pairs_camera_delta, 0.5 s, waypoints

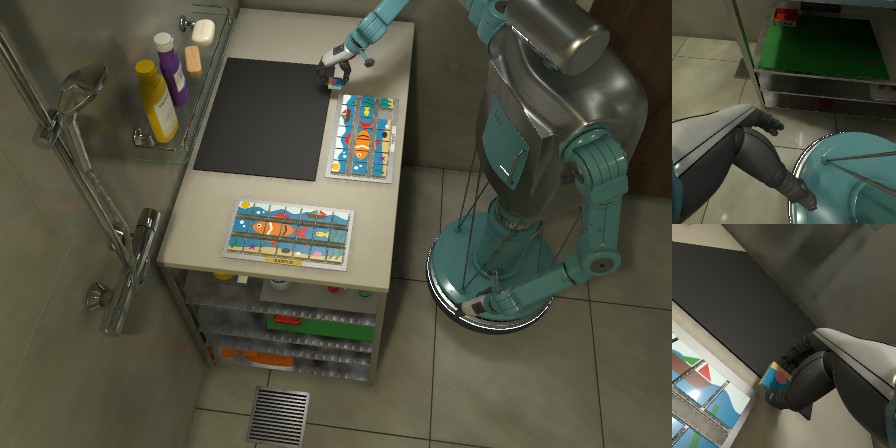R -4 -440 1894, 0 54 84, -100 -7 5, 36, tips 15 20 124, 21 71 125, 4 72 125. L 432 233 1926, 24 -11 96, 81 -52 -26, 96, tips 15 12 123, 21 -106 124, 4 -106 125. Base. Camera 2219, 0 -54 -84

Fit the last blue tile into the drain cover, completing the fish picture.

R: position x=+31 y=+16 z=-10 rotation rx=-0.1 ry=-19.1 rz=-30.0 grip=-15 thumb thumb_x=+1 thumb_y=+10 thumb_z=-2 index index_x=+0 index_y=-8 index_z=-1 middle middle_x=+0 middle_y=-2 middle_z=-1 | base forward=+0 left=+0 turn_left=+0.0
